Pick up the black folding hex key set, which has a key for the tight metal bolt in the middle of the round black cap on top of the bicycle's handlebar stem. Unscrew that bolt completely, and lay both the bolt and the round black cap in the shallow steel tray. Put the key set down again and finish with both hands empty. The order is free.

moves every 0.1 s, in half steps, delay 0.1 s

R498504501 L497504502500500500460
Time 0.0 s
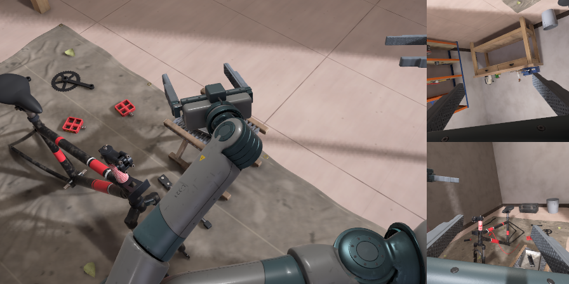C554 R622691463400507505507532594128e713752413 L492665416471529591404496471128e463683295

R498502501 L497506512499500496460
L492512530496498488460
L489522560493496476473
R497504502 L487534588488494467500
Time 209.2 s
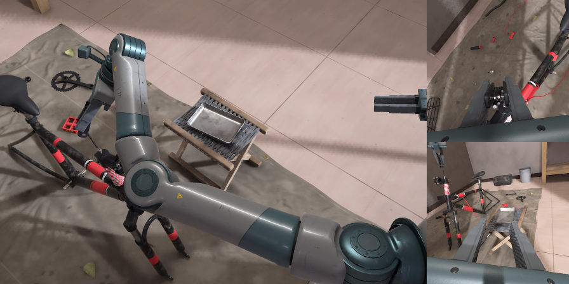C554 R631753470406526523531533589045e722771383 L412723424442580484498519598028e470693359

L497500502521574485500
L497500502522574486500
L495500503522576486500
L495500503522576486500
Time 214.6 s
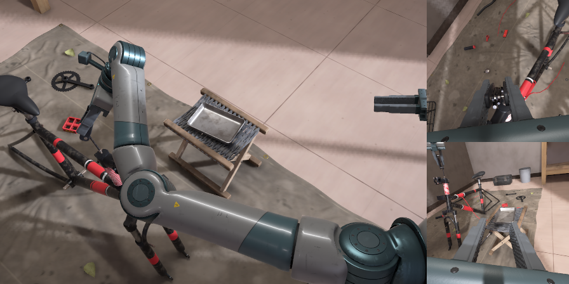C554 R631753470406526524531533589045e722771383 L413726424443580481495519598028e469695357

L506504501484448509500
L504502502490466507500
L498500501
L495494503
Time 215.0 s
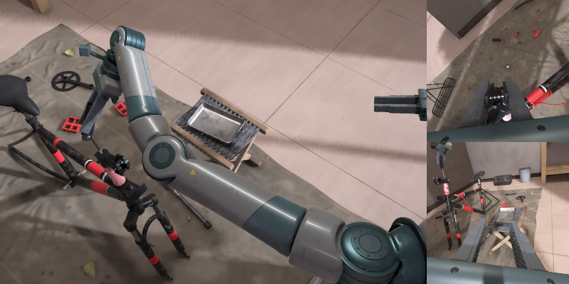C554 R631753470406526524532533589045e722771383 L414726424449574457465527590028e479692376

L493486505500500500500
L493486505503514498500
L493492505508532494500
L491498501514550492500
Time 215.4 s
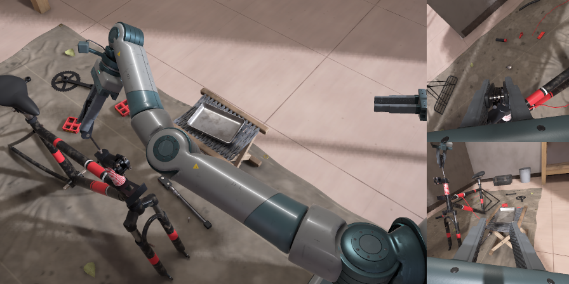C554 R631753470406526524531533589045e722771383 L413723424449574456463527589028e480690377

L493500500519562489500e433508366
L494500499521570488500
L496500501520574486500
L497500502520576486500
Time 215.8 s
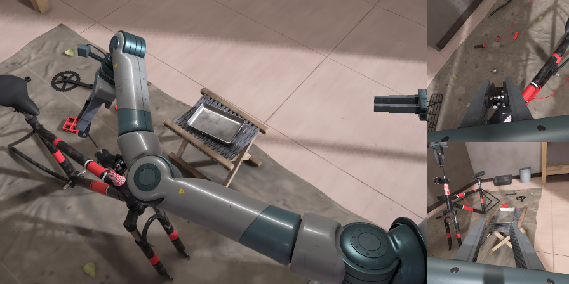C554 R631753470406526523531533589045e722771383 L412723424442579480493520598028e470692359

L497500502522576486500
L495500503522576486500
L497500502524576485500
L496500505522576486500
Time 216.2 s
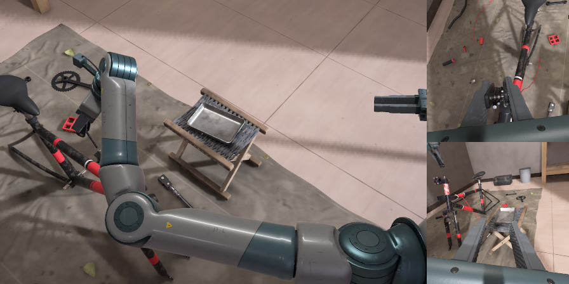C554 R631753470406526523531533589045e722771383 L412722424447584512534508594028e463690337

L498500504524576485500
L498502504524576485500
L495502503524574485500
L495502503525574487500
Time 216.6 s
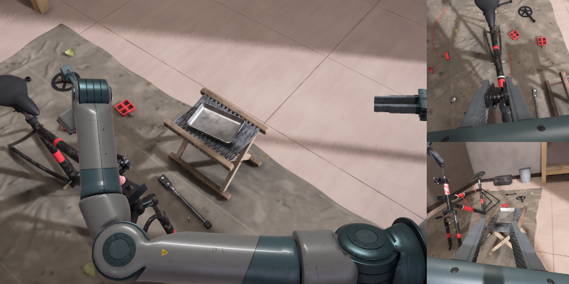C554 R631753470406526523531533589045e722771383 L412722425465584541570494571028e461685319

L493500505525574487500
L493500505526574489500
L493500505525572487500
L495502506523564488500
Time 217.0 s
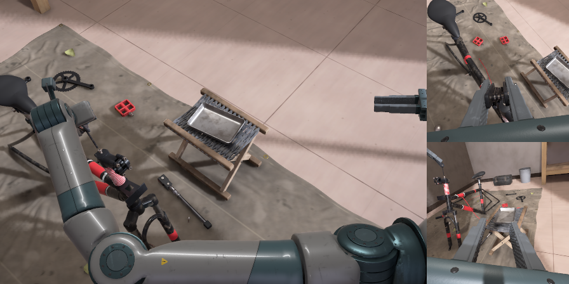C554 R631753470406526524531533589045e722771383 L411722425493579561591480536028e461683315

L496504505520554490500
L501506504515538494500
L501508502508524497500
hold
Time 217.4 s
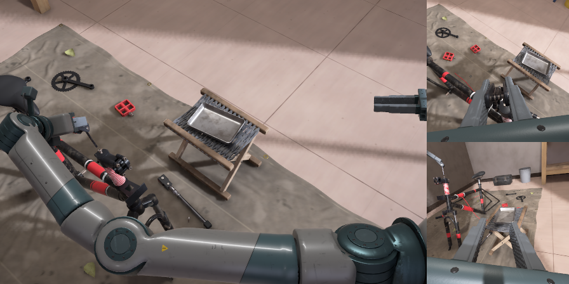C554 R631753470406526524531533589045e722771383 L411722426519571568596472503028e461688326

L498506501500506500500
hold
hold
hold
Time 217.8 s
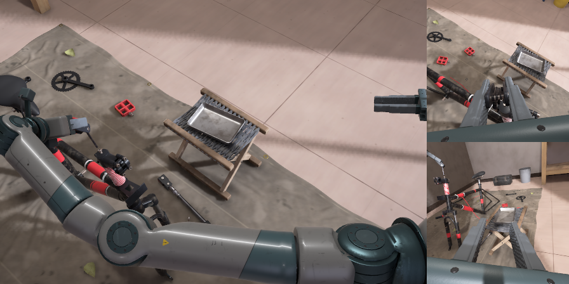C554 R631753470406526524531533589045e722771383 L411722426523570568596472497028e462689329

L500508500500508497500
L501514502502514496500
L504518502504516495500
L504518502503510498500
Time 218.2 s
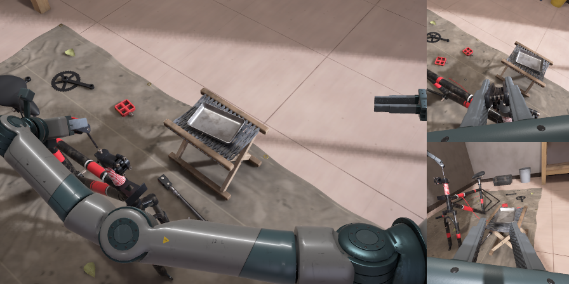C554 R631753470406526524531533589045e722771383 L411723426525569567596471494028e462689332

L503516500
L502512499
L500512500
L500514500
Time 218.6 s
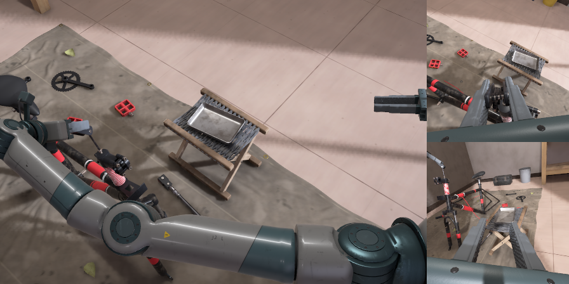C554 R631753470406526523531533589045e722771383 L412725426529568567595470489028e462690335

hold
hold
hold
hold
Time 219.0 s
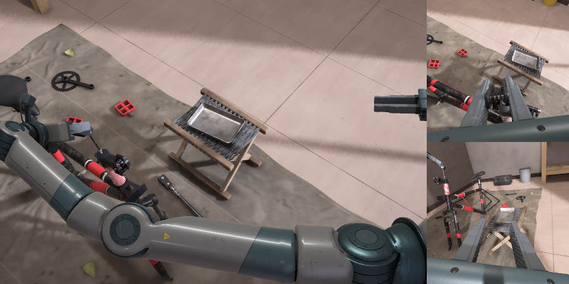C554 R631753470406526524531533589045e722771383 L412726425529568567595470489028e462691334

L496506501494488502500
L494506499491476504500
L495504496486458508500
L497504495483446510500
L498504497480436514500
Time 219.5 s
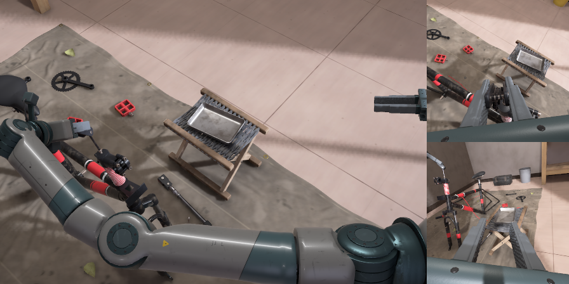C554 R631753470406526523531533589045e722771383 L412726426521571567596471500028e461689326

L499506496479432515500
L499506496479430515500
L499506496478430514500
L499506498479428512500
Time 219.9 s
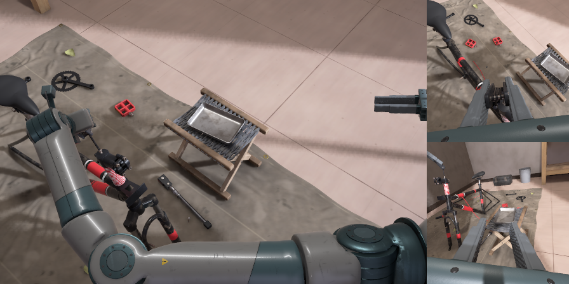C554 R631753470406526524531533589045e722771383 L413726425491579561591481538028e461682312

L499506498478428511500
L496506498479426512500
L496506498479426512500e500540586
L496506498479426512500
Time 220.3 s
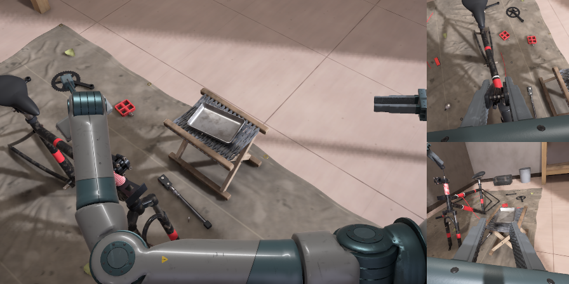C554 R631753470406526523531533589045e722771383 L413726424465583542570494571028e461685317

L499504498479426512500
L499504498477426512500e520534631
L500504497478426514500
L500504497478424514500
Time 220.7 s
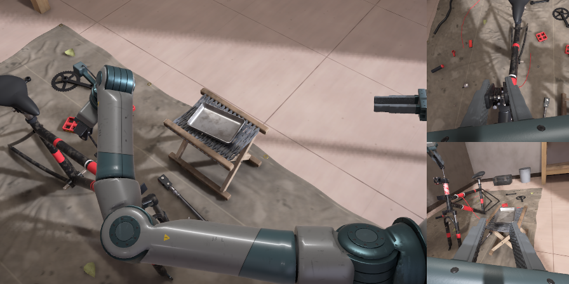C554 R631753470406526524531533589045e722771383 L413726424447584514536507593028e462692334

L502504499479424512500
L502504499479426512500
L504504499479428512500
L506504501481436511500e562480628
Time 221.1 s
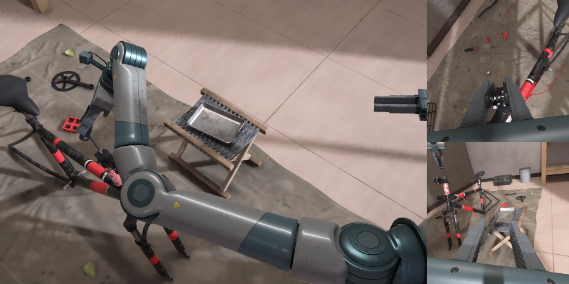C554 R631753470406526524531533589045e722771383 L413726424442579481495520598028e469695357

L506504501484448509500
L504502502490466507500
L500500503
L497494502
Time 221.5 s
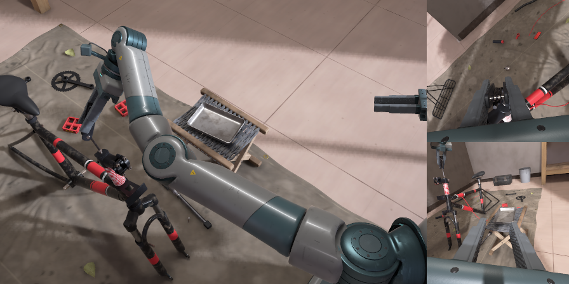C554 R631753470406526524531533589045e722771383 L414725424447573457465528589028e479692376

L493486505502500499500
L492486506505514497500
L492490503508532494500e458500431
L491498501514550492500e438506389
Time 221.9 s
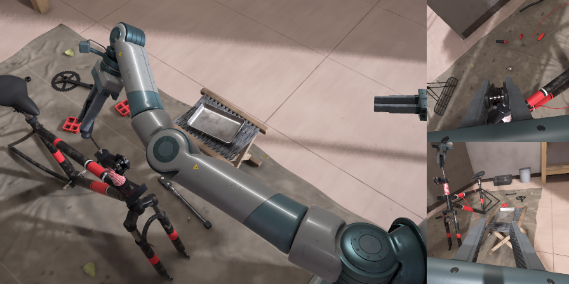C554 R631753470406526524531533589045e722771383 L413723424448573456463527589028e480691377

L493500500517562490500
L496500501521570488500
L498500501520572486500
L497500502521574488500
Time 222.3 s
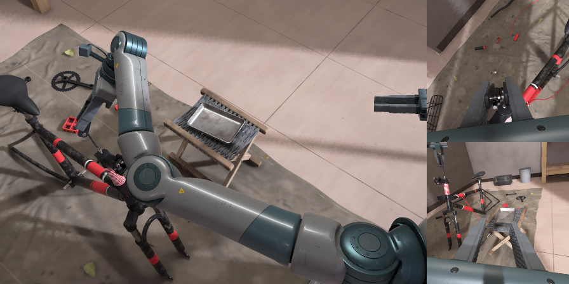C554 R631753470406526523531533589045e722771383 L412722425441578480493520598028e469692359

L497500502522574486500
L495500503522576486500
L497500502522576486500
L498500504522576486500
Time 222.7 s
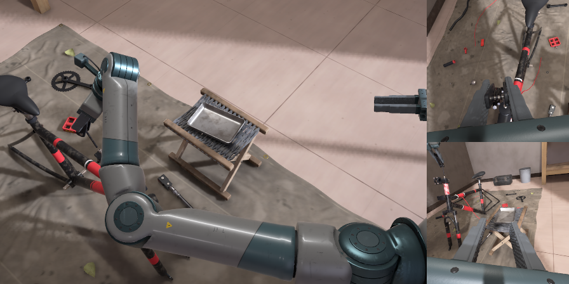C554 R631753470406526523531533589045e722771383 L411722425445583512534508594028e463690337

L498502504522576486500
L498502504524574485500
L495502503524574485500
L495502503524574485500
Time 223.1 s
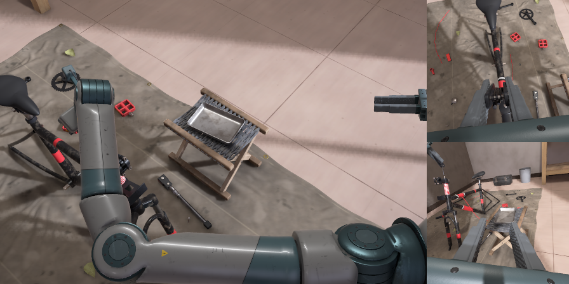C554 R631753470406526523531533589045e722771383 L412722425463583542569495572028e461685319

L493502505525574487500
L492502503525572487500
L493500505525570487500
L495500503523564488500
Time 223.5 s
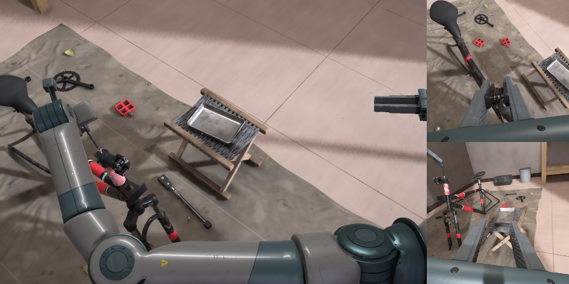C554 R631753470406526524531533589045e722771383 L411722425491578561591481537028e461683313

L496502505519554492500
L500506503514540495500
L500508503508524497500
L501506502504512499500
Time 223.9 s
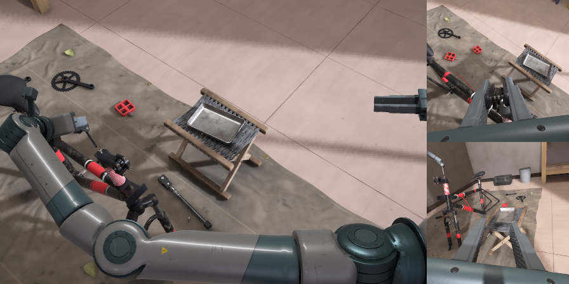C554 R631753470406526524531533589045e722771383 L411722426517571569596473505028e461687324

hold
L498504501
hold
hold
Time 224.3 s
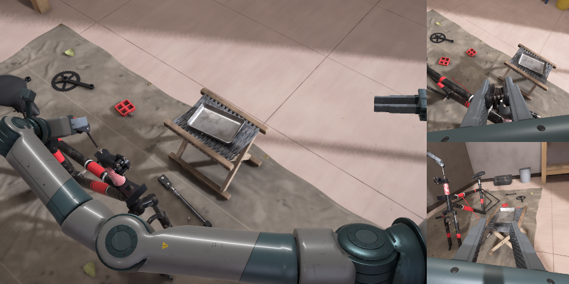C554 R631753470406526524531533589045e722771383 L411722426521569569596472499028e461688326

L498510501502510496500
L501514502504518495500
L504518502507520495500
L506520501503512498500
L503516500
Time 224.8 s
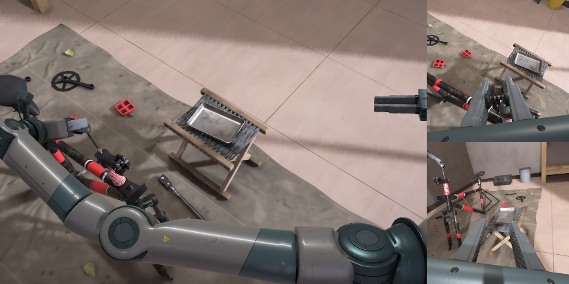C554 R631753470406526524531533589045e722771383 L411723426527567569595471492028e462690333

L502514499
L500512500
L500512500
L499510498
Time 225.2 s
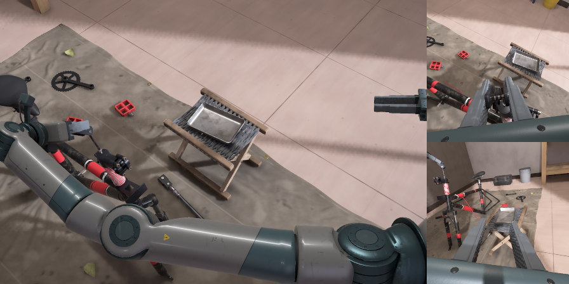C554 R631753470406526524531533589045e722771383 L412725426528567569595471489028e462690333

hold
hold
hold
L496506501496488501500
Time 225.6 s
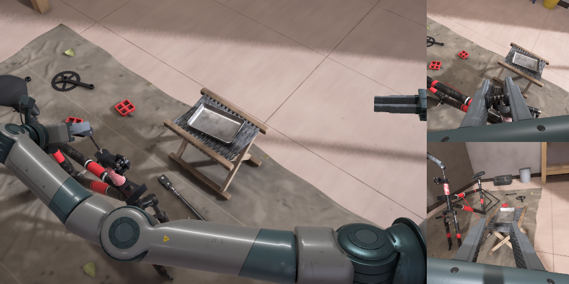C554 R631753470406526524531533589045e722771383 L412726425528567569595470489028e462691332

L494506499491476504500
L496506498486458508500
L497504495484446512500
L498506497480436514500
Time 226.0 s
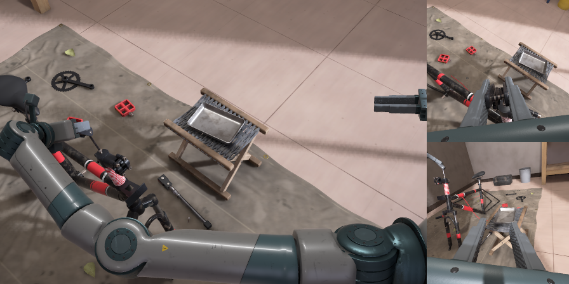C554 R631753470406526523531533589045e722771383 L412726425517571569596472505028e461689324

L499506496480432514500
L499506496479428515500
L500506497479428515500
L500506497479426515500
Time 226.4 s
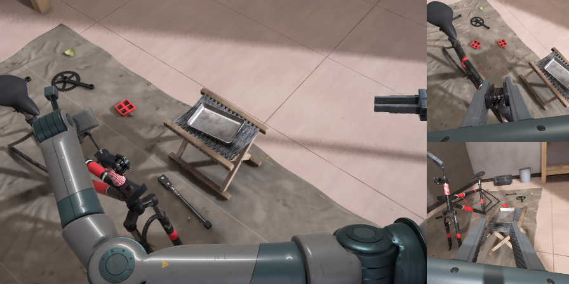C554 R631753470406526524531533589045e722771383 L412726425486578561589482543028e461681310

L499506498479424515500
L498506497479422515500
Re502502499 L498506497479422515500e500550596
L498506497479422515500
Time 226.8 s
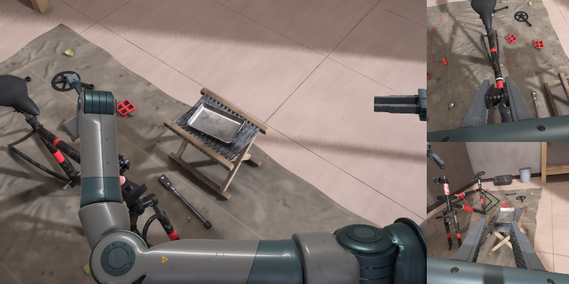C554 R631753470406526524531533589045e722771383 L413725424457581540565497576028e461684315

L499506498479420515500
L499506498478420514500
L502504499478420514500
L503504500476422515500
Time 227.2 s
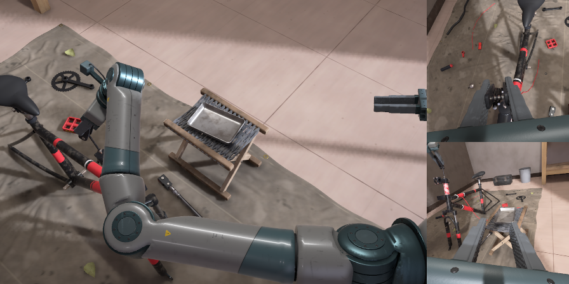C554 R631753470406526523531533589045e722771383 L413725424440580508526510596028e462693335

L504504499477422516500e551512660
L506504501477424516500
L507506503479426515500e565472650
L505504504480432514500e573458640
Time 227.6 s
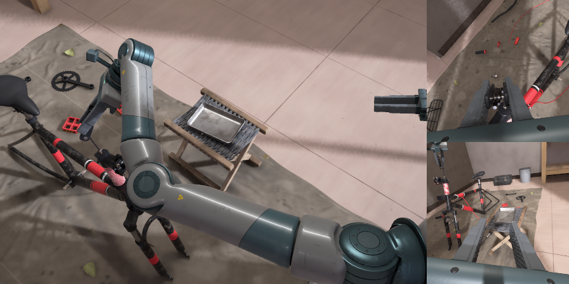C554 R631753470406526524531533589045e722771383 L413725424438573472483523596028e470696360

L505504504484442512500
L504504502489456508500
hold
hold
